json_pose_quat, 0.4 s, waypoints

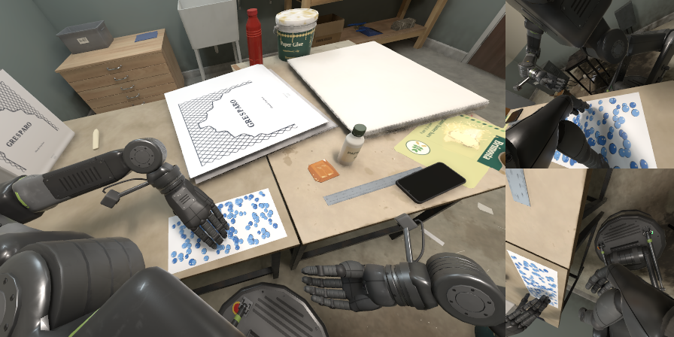R 248 13 792, -43 90 1, 0 1 -100, 36, tips 15 22 125, 21 72 125, 4 72 125, -12 73 122, -27 75 109. L 208 284 784, 0 -2 -100, 22 97 -1, 96, tips 15 12 123, 21 -106 124, 4 -106 125, -13 -107 122, -28 -104 102. Camera 155 45 1237, 48 38 -79, 51 -85 -10
{"right": {"position": [0.248, 0.013, 0.792], "rotation": [0.692, -0.687, -0.156, 0.157], "gripper": 0.036, "thumb": [0.015, 0.022, 0.125], "index": [0.021, 0.072, 0.125], "middle": [0.004, 0.072, 0.125], "ring": [-0.012, 0.073, 0.122], "little": [-0.027, 0.075, 0.109]}, "left": {"position": [0.208, 0.284, 0.784], "rotation": [0.000, 0.113, 0.994, -0.008], "gripper": 0.096, "thumb": [0.015, 0.012, 0.123], "index": [0.021, -0.106, 0.124], "middle": [0.004, -0.106, 0.125], "ring": [-0.013, -0.107, 0.122], "little": [-0.028, -0.104, 0.102]}}

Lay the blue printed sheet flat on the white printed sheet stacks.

{"right": {"position": [0.242, 0.026, 0.760], "rotation": [0.688, -0.691, -0.161, 0.154], "middle": [0.004, 0.073, 0.125]}, "left": {"rotation": [0.000, 0.106, 0.994, -0.006]}}
